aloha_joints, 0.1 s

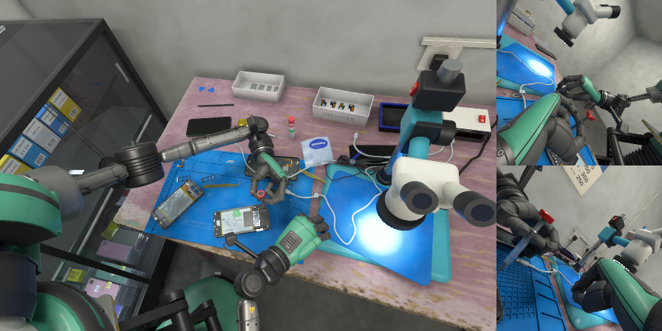R joints 28 13 -63 97 -42 -53 67, 514 85 49, 61 10 -79, 76 24 61, 0, tips 14 39 124, 22 48 125, 4 50 125, -12 51 122, -28 53 109. L joints 44 32 -37 47 124 -104 -24, 429 184 82, -81 -57 -16, -58 81 2, 0, tips 19 -37 106, 19 -53 107, 6 -46 62, -10 -43 56, -22 -42 51. Torso joints 246. Camera 362 -77 694, 13 52 -84, 88 -45 -15
[0.775, 0.565, -0.644, 0.821, 2.173, -1.810, -0.418, 0.00, 0.019, -0.037, 0.106, 0.019, -0.053, 0.107, 0.006, -0.046, 0.062, -0.010, -0.043, 0.056, -0.022, -0.042, 0.051, 0.487, 0.229, -1.097, 1.698, -0.734, -0.931, 1.173, 0.00, 0.014, 0.039, 0.124, 0.022, 0.048, 0.125, 0.004, 0.050, 0.125, -0.012, 0.051, 0.122, -0.028, 0.053, 0.109, 0.246]

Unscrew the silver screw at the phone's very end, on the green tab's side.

[0.741, 0.606, -0.661, 0.876, 2.224, -1.744, -0.412, 0.01, 0.020, -0.052, 0.098, 0.022, -0.039, 0.097, 0.006, -0.045, 0.063, -0.011, -0.043, 0.056, -0.022, -0.042, 0.051, 0.488, 0.227, -1.097, 1.697, -0.733, -0.932, 1.172, 0.00, 0.015, 0.042, 0.123, 0.022, 0.051, 0.125, 0.004, 0.050, 0.125, -0.012, 0.051, 0.122, -0.028, 0.053, 0.109, 0.245]
